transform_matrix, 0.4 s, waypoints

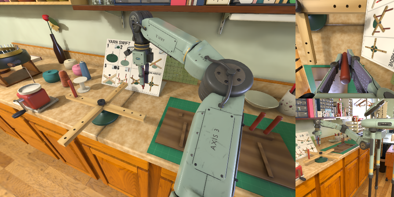R 723 257 149, -1 -1 -100, 100 1 -1, 13. Base. Camera 236 33 446, 74 30 -61, 38 -93 0
matrix: -0.006 1.000 -0.008 0.723 1.000 0.006 -0.007 0.257 -0.007 -0.008 -1.000 0.149; gripper: 0.013
base: 0.000 0.000 0.000

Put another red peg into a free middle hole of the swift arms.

matrix: -0.007 1.000 0.002 0.727 1.000 0.007 0.000 0.368 0.000 0.002 -1.000 0.149; gripper: 0.006
